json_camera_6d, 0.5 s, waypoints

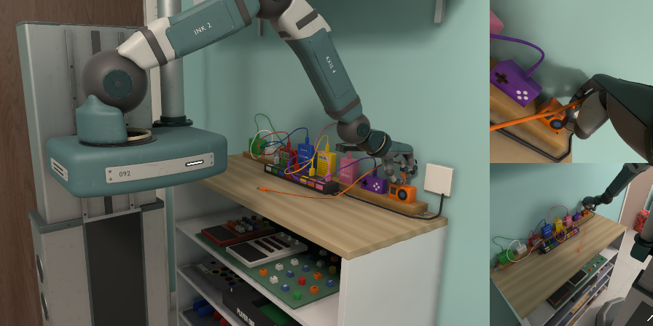R 415 47 1081, 38 88 27, 81 -46 36, 1, tips 17 35 106, 19 57 108, 7 45 62. Base. Camera 376, 1 -97 -24
{"arm": {"position": [0.415, 0.047, 1.081], "rotation": [-0.443, -0.084, 0.892, 0.810, -0.463, 0.359], "gripper": 0.001, "thumb": [0.017, 0.035, 0.106], "index": [0.019, 0.057, 0.108], "middle": [0.007, 0.045, 0.062]}, "base": [0.000, 0.000, 0.000]}

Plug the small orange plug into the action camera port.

{"arm": {"position": [0.414, 0.051, 1.082], "rotation": [-0.441, -0.082, 0.894, 0.811, -0.463, 0.358], "gripper": 0.000, "thumb": [0.020, 0.055, 0.094], "index": [0.023, 0.038, 0.095], "middle": [0.007, 0.045, 0.062]}, "base": [0.000, 0.000, 0.000]}
